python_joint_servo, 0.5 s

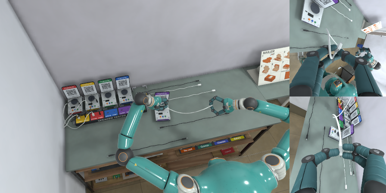R joints 83 83 -45 124 -85 43 -132, 498 -97 298, 45 70 -55, 77 2 64, 5, tips 0 -5 128, 12 18 129, -12 17 129. L joints 92 77 -41 90 -58 80 -37, 539 195 354, 18 -66 -73, 14 -71 69, 0, tips 0 6 145, 12 -10 146, -12 3 142. Torso joints 439. Base. Camera -117 456 1388, 58 -12 -80, -22 -98 -1
right.servo_j([1.442, 1.446, -0.786, 2.168, -1.479, 0.754, -2.310])
right.gripper.move(0.005)
right.move_thumb(0.000, -0.005, 0.128)
right.move_index(0.012, 0.018, 0.129)
right.move_middle(-0.012, 0.017, 0.129)
left.servo_j([1.608, 1.348, -0.718, 1.565, -1.017, 1.399, -0.643])
left.gripper.move(0.000)
left.move_thumb(0.000, 0.006, 0.145)
left.move_index(0.012, -0.010, 0.146)
left.move_middle(-0.012, 0.003, 0.142)
torso.move(0.439)
base.move(0.000, 0.000, 0.000)

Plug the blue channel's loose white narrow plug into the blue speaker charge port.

right.servo_j([1.458, 1.438, -0.783, 2.168, -1.480, 0.768, -2.293])
right.gripper.move(0.001)
right.move_thumb(0.000, -0.003, 0.127)
right.move_index(0.012, 0.016, 0.128)
right.move_middle(-0.012, 0.016, 0.129)
left.servo_j([1.602, 1.354, -0.712, 1.549, -1.009, 1.412, -0.673])
left.move_thumb(0.000, -0.016, 0.132)
left.move_index(0.012, 0.021, 0.127)
left.move_middle(-0.012, 0.016, 0.134)
